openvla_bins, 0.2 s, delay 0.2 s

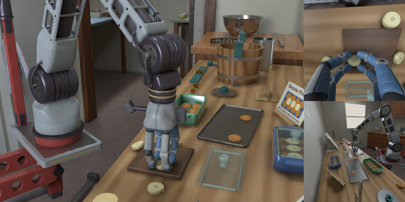R 25 137 779, 1 94 34, 32 -32 89, 13, tips 19 -15 146, 18 14 147, -18 15 146, -18 -15 146. Base. Camera 422, -1 -94 -34

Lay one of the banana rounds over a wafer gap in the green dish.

128 124 126 128 128 128 23 128 128 128 128 128 128 128 128 128 128 128 128 128 128 128
